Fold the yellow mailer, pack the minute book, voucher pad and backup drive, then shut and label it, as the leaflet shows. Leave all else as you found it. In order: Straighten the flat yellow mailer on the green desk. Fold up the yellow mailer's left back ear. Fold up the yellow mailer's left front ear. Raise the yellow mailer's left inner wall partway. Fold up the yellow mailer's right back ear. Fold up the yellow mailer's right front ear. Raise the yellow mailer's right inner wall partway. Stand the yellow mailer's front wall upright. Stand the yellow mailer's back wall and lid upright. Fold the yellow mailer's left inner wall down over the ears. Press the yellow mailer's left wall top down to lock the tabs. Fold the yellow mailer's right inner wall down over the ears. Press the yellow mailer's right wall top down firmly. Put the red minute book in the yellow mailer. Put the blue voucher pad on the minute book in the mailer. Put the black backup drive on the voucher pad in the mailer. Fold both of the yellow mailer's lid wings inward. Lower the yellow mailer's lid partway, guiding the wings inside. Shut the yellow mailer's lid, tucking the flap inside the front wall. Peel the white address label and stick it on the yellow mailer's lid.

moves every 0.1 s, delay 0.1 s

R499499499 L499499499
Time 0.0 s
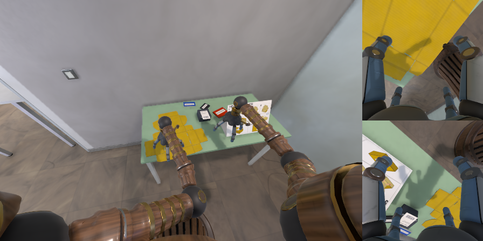C549 R592697396500600500400500494195t500390679i609500679m500609679r391500679e624632297 L471707362500600500600500506195t500610679i610500679m500390679r390500679e507644264

Le494505501
Le484515499
Le477520497
Le475520498
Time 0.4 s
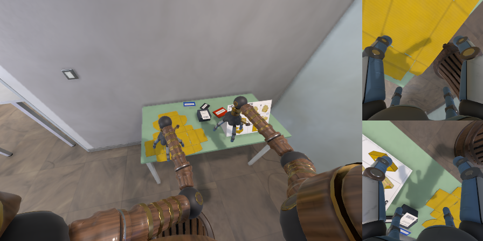C549 R591697396500600500400500494195t500390679i609500679m500609679r391500679e624632297 L471706362499600500600501506195t500610679i610500679m500390679r390500679e503647263

Le475518499
Le475517500
Le475516501
Le476514501
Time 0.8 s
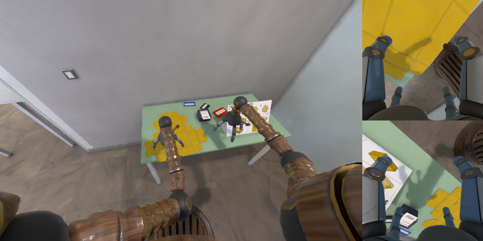C549 R592697396500600500400500494195t500390679i609500679m500609679r391500679e624632297 L471707362499600500600501506195t500610679i610500679m500390679r390500679e493656261

Le476513502
Le477512502
Le481509503
hold
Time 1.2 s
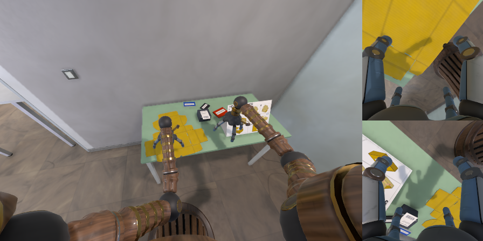C549 R592697396500600500400500494195t500390679i609500679m500609679r391500679e624632297 L471707362499600500600501506195t500610679i610500679m500390679r390500679e482662261

hold
hold
R497497497500503500500 L494497497502502499500
R493494494499506501500 L487493496503505499500
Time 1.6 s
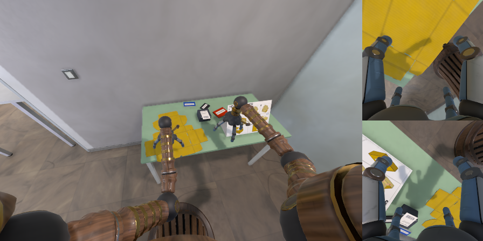C549 R592697396500600500400500495195t500390679i609500679m500609679r391500679e624632297 L471706362500600500600500505195t500610679i610500679m500390679r390500679e479663261

R487490491498510502500 L477489494505509498500
R483488488497514502500 L469485492507513497500
R481487487497516502500 L464483491508515497500
R481487486497517503500 L463482492508515497500
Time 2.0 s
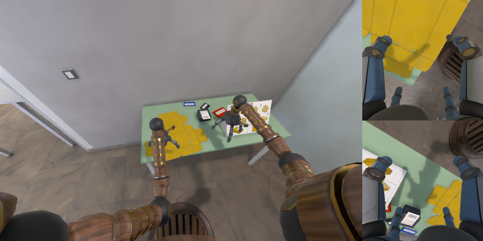C549 R586693392497600497401497513195t500390679i609500679m500609679r391500679e622634296 L461701360504600509599497489195t500610679i610500679m500390679r390500679e471668257

R481487486496517503500e498501501 L462482492508515497500
R481487486496517503500e504494503 L462482491508516497500
R481486486496517503500e506492502 L462482491509516497500
R480486486497518503500e506493501 L462483491509515497500
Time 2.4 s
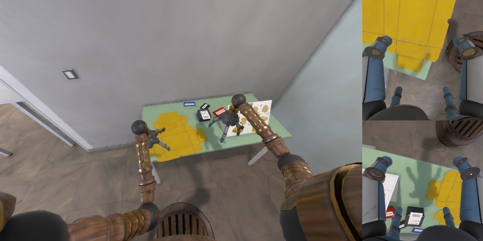C549 R578687386491599494408494539195t500390679i609500679m500609679r391500679e622636295 L445693357511597520594496465195t500610679i610500679m500390679r390500679e457673253

R480486486497518503500e506493501 L462483491508515497500
R482487487496516504500e506493501 L464483492508515497500
R488491491497510503500e504495502 L475488495506510498500e487501503
R494495495499505502500e502497502 L488495498502504499500e488501502
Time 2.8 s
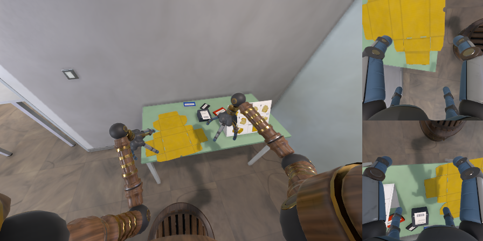C549 R570682381485599492421493561195t500390679i609500679m500609679r391500679e625633295 L430686355521594528583498445195t500610679i610500679m500390679r390500679e446675251

R497497498499502501500 L494498498501501500500e492501501
R498498498499501501500 L495498498501501500500e494500500
R497498497500502500500 L496498497501502499500e494500500
R497497497500502500500 L495498497501502499500e494500501
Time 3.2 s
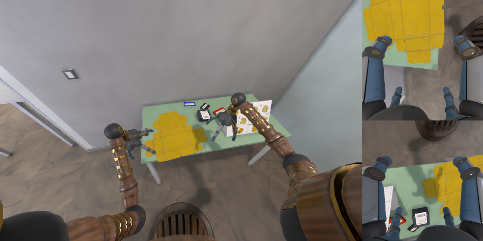C549 R569681380484598492423493564195t500390679i609500679m500609679r391500679e626633294 L428685354522593529581499442195t500610679i610500679m500390679r390500679e441675251

R496497497499502500500e501497503 L494497498501502500500e494500501
R496497497499502501500e502496503 L494497499501502500500e495500502
R497498497500502501500e501498502 L495498498501502499500e495500501
R497498497500502500500e500499501 L495498497501501499500e495501500
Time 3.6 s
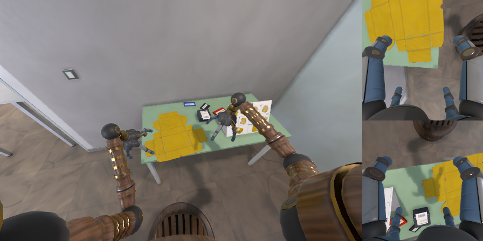C549 R568681379483598491426493567195t500390679i609500679m500609679r391500679e626632294 L426684354523593530579499439195t500610679i610500679m500390679r390500679e438675250

R497497497500502500500e500498502 L495497497502501499500e495500500
R497497497500502500500e500498502 L494498498502502499500e495500501
R497497497500502500500e500499502 L494498499e495500502
R496498498499502501500e499499502 L494497499501502500500e495499503
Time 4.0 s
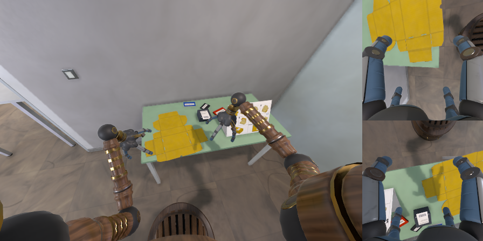C549 R567680379483598492428493569195t500390679i609500679m500609679r391500679e627632294 L424683354525592531578500437195t500610679i610500679m500390679r390500679e435676249

R497498498499502501500e500498502 L495497498501502500500e495499502
R497498497500502500500e500498502 L495498497501502499500e495500500
R497497497500502500500e500499501 L495498497501502499500e495500500
R497497497500502500500e500499502 L495497498501502499500e495500501
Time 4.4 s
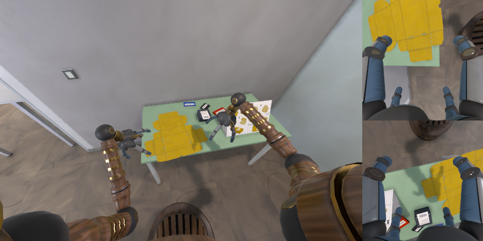C549 R566679378482598492430493571195t500390679i609500679m500609679r391500679e627631294 L422682353526591531576500435195t500610679i610500679m500390679r390500679e432676249

R497497497500502500500e500499502 L495497499501502499500e495500502
R497498498500502501500e500499502 L495498499501502500500e495500502
R497498498 L495498498501501500500e495500501
R497498497499502500500 L495498498501501499500e495500500
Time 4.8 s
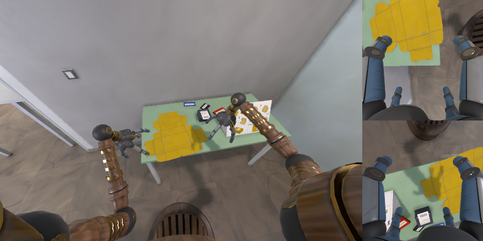C549 R565679378481598492432492573195t500390679i609500679m500609679r391500679e628631294 L421681353527591532574501433195t500610679i610500679m500390679r390500679e430675249

R497497497499502500500 L496498498501502499500e495500500
R497497498500502500500 L496498498501502500500e495500501
R497498497e501497502 L495497498501502500500e495500501
R498498497500502500500e502496502 L495497499501502499500e494499502
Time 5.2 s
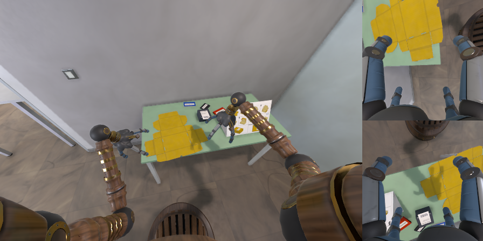C549 R564678377480598492434493575195t500390679i609500679m500609679r391500679e627631294 L419680353529590532573502431195t500610679i610500679m500390679r390500679e428675249

R498498498499502501500e501498502 L495497499501501499500e494499501
R497498498e500499502 L495498498501501499500e494500500
R497497498500502500500e500499502 L496498497501502500500e494500500
R498497497500502500500e500499501 L496499497501502500500e494500500
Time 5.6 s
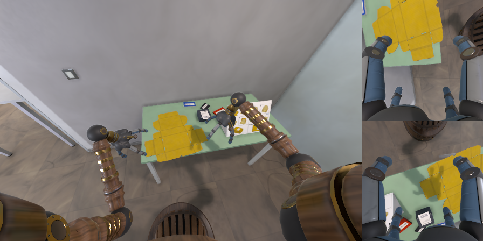C549 R563677376479597492436493577195t500390679i609500679m500609679r391500679e628631294 L417679352530589533571502430195t500610679i610500679m500390679r390500679e426675249

R498498497500502500500e500499501 L495498498e494499501
R497498498500502500500e500498502 L495497498501501499500e494499502
R497497498e500498502 L496497498501502499500e494499501
R497497497500501501500e500499502 L495498499501502499500e494499501
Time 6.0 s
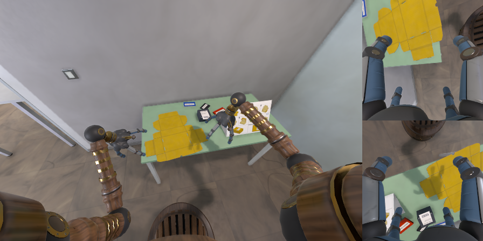C549 R562677376479597492439493579195t500390679i609500679m500609679r391500679e629630293 L416678352531589533569503428195t500610679i610500679m500390679r390500679e424675248

R498498497499502501500e500499501 L495498498501502500500e494499501
R498498497499502500500e500499502 L496498498501502500500e493500500
R496497496499503500500e501498502 L494496499502503500500e488499501
R493495495499505501500e502497501 L492494499502505499500e482498500
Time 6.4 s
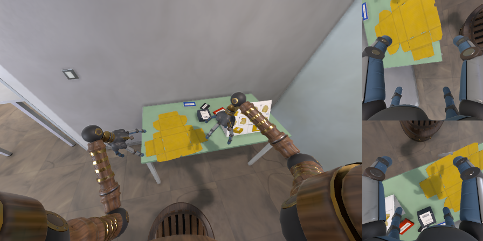C549 R561676375478597492441494581195t500390679i609500679m500609679r391500679e629630293 L414677352533588534567504426195t500610679i610500679m500390679r390500679e422675248

R492494494499507501500e502497500 L491494497502506499500e479497499
R492494494499507501500e502497500 L491495496502506499500e480497499
R492495494499506501500e502497501 L492494497502505499500e482497500
R491493493499508502500e501499500 L496492499501507500500e477495503
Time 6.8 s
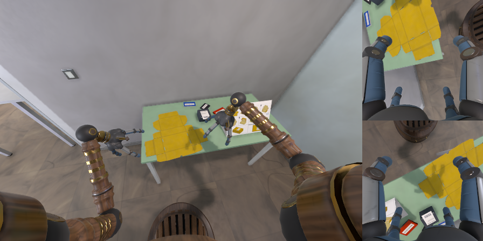C549 R559674373476597493449494586195t500390679i609500679m500609679r391500679e631629293 L411675351536587533560505421195t500610679i610500679m500390679r390500679e415674247

R486490490498512503500e500501498 L504490502500512501500e464490506
R482487487497516503500e503498498 L513489504499516503500e453485511
R481487485496518503500e504496498 L520489506497517504500e447480516
R481487485497517503500e501502496 L525489507496517504500e445474522
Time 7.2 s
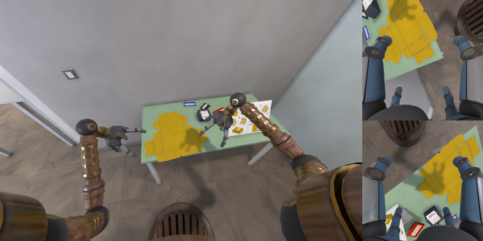C549 R552670369471596495468496595195t500390679i609500679m500609679r391500679e632628292 L414671352539589525544506410195t500610679i610500679m500390679r390500679e401670250

R482487486497516503500 L527489507496518504500e445469527
R484489488497514503500 L527489507497518504500e450466532
R489492491498510502500 L527489507497516503500e459465535
R494495494499506502500 L524490506497514503500e470468533
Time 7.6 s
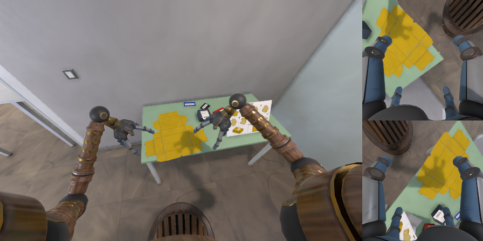C549 R545665364467594498491499600195t500390679i609500679m500609679r391500679e631631289 L426667355536593510519503402195t500610679i610500679m500390679r390500679e378658261

R497497497 L517492504498510502500e481475526
R499499498 L510495502499506501500e489484516
L505497500500503499500
hold
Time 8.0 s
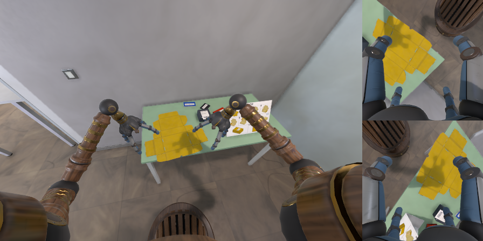C549 R543664363466594499495500600195t500390679i609500679m500609679r391500679e631632288 L432665357534594502506500400195t500610679i610500679m500390679r390500679e368647271

L500499499
hold
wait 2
R500499498
L499499498
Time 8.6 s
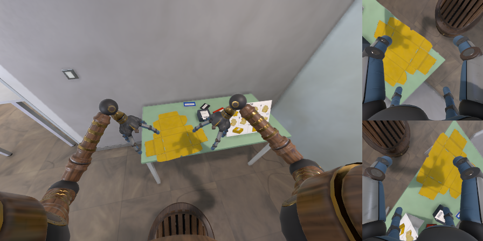C549 R543664363466594498495500600195t500390679i609500679m500609679r391500679e631632288 L432664357535594502505500400195t500610679i610500679m500390679r390500679e369647272

hold
hold
R500499499
hold
R500502499e499501503 L500502499e499501503
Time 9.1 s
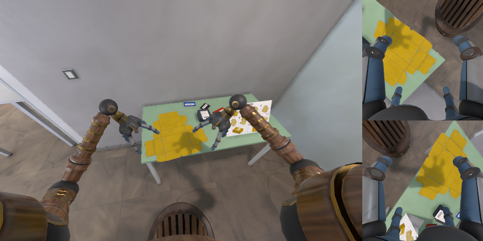C549 R543664363466594498495500600195t500390679i609500679m500609679r391500679e631632288 L432664357535594502506500400195t500610679i610500679m500390679r390500679e369647271

R500507499e499507503 L500508499e499507503
R500514499e499514503 L500514499e500514503
R500520499e499519502 L500520499e501519502
R500525499e498523501 L500525499e501522500
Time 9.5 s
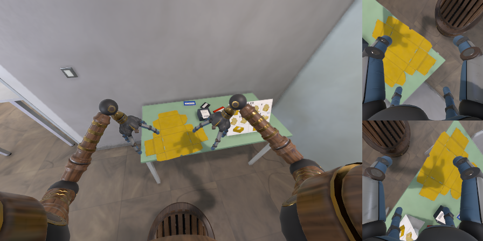C549 R543664363466594498495500600195t500390679i609500679m500609679r391500679e631631288 L432665357535594502506500400195t500610679i610500679m500390679r390500679e368646272

R500525498e498524501 L500526498e501523500
R500523498e498523501 L500523498e501522501
R500521499e499521502 L500520499e501520502
R500520499e499519503 L500519499e500519503
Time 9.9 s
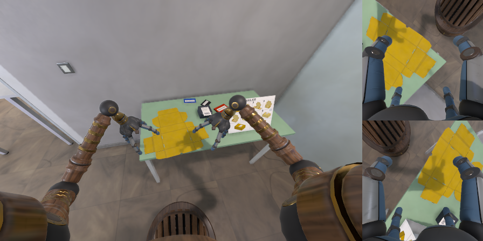C549 R543666363466594498495500600195t500390679i609500679m500609679r391500679e630632287 L432666357535594502506500400195t500610679i610500679m500390679r390500679e369646271

R500519499e499519503 L500520499e500519503
R499519499e499519503 L500519499e500519503
R499518499e499519503 L500518499e500519503
R500519498e499520503 L500519498e500519502
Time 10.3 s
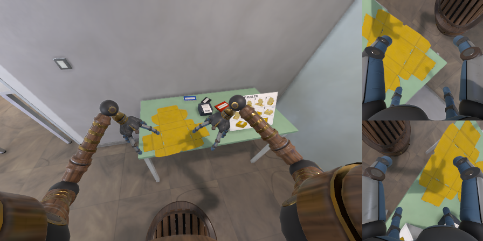C549 R543666363466594498495500600195t500390679i609500679m500609679r391500679e631632287 L432666357535594502506500400195t500610679i610500679m500390679r390500679e369646271

R500520498e499520502 L500520498e500520502
R500520499e499520503 L500520499e500520502
R500516499e499519504 L500517499e499518504
R500510499e500514505 L499511499e498514505
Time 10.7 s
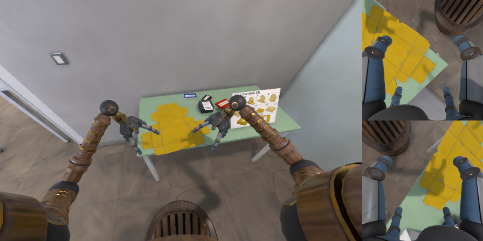C549 R543665363466594498495500600195t500390679i609500679m500609679r391500679e631632288 L432666357535594502506500400195t500610679i610500679m500390679r390500679e369646271

R500504499e500506504
Re499501502
hold
hold
